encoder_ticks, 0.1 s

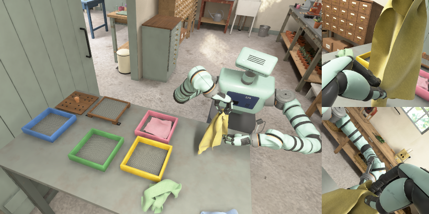R joints 107 47 -20 67 164 -138 17, 551 -126 339, -1 18 -98, -13 98 18, 0, tips 14 33 103, 17 45 105, 3 46 104. L joints 88 45 -48 95 123 -55 56, 529 -74 179, -53 -68 -50, -79 61 0, 0, tips 12 -33 106, 18 -42 106, 3 -41 106. Torso joints 112. Base. Camera 1230 -201 858, -74 -22 -63, -32 94 4
3265,2582,1818,2806,3917,473,2242,0,14,33,103,17,45,105,3,46,104,3054,2558,1500,3133,3451,1427,2691,0,12,-33,106,18,-42,106,3,-41,106,112,0,0,2048

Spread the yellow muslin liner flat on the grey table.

3265,2582,1818,2806,3917,472,2242,0,14,41,100,17,39,102,3,44,103,3054,2558,1500,3133,3451,1427,2691,0,14,-52,99,16,-30,100,4,-37,103,112,0,0,2048
